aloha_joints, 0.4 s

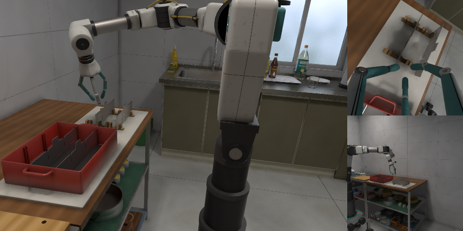R joints 94 50 -106 81 -107 90 32, 575 -400 169, 0 -41 -91, -100 -1 1, 29, tips 0 -21 199, 18 10 200, -18 11 199. Torso joints 443. Base. Camera 75 670 551, 14 -92 -36, -98 -17 6
[1.633, 0.873, -1.850, 1.420, -1.862, 1.568, 0.564, 0.17, 0.000, -0.021, 0.199, 0.018, 0.010, 0.200, -0.018, 0.011, 0.199, 0.443, 0.000, 0.000, 0.000]

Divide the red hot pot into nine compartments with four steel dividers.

[1.615, 0.964, -1.844, 1.252, -1.900, 1.471, 0.324, 0.17, 0.000, -0.021, 0.199, 0.018, 0.010, 0.200, -0.018, 0.010, 0.199, 0.443, 0.000, 0.000, 0.000]
